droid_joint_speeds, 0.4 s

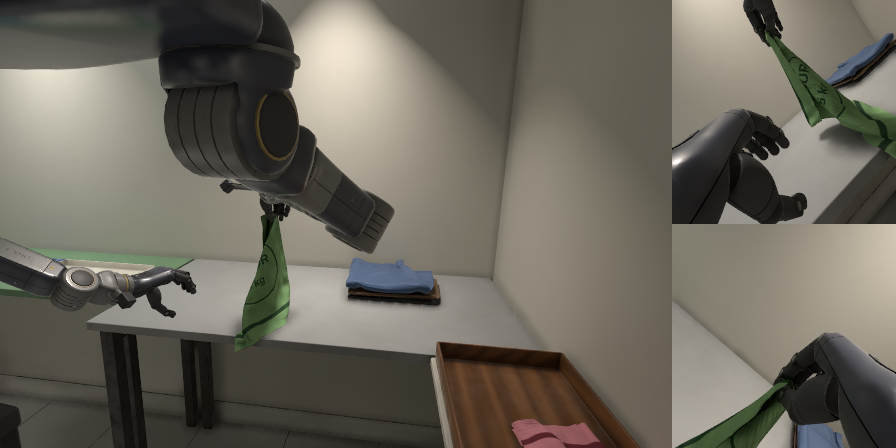R joints 13 64 -72 70 16 -44 49, 694 30 1053, 45 15 -88, 83 29 47, 0, tips 15 51 119, 19 58 126, 3 55 124, -12 51 122, -27 52 109. L joints 76 59 -139 98 -72 -34 130, 480 177 877, 57 -20 -80, -75 27 -60, 54, tips 15 -12 124, 21 -81 125, 4 -81 125, -13 -82 121, -28 -84 109. Torso joints 656. Base. Camera -263 -401 1259, 95 24 -21, 25 -97 2

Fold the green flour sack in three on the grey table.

[-0.02, 0.01, 0.01, -0.04, 0.01, 0.02, -0.01, 1.00, 0.000, 0.000, 0.000, 0.000, 0.000, 0.000, 0.000, 0.000, 0.000, 0.000, 0.000, 0.000, 0.000, 0.000, 0.000, 0.00, 0.00, 0.00, 0.00, 0.00, 0.00, 0.00, 0.43, 0.000, 0.000, 0.000, 0.000, 0.000, 0.000, 0.000, 0.000, 0.000, 0.000, 0.000, 0.000, 0.000, 0.000, 0.000, 0.000, 0.000, 0.000, 0.000]
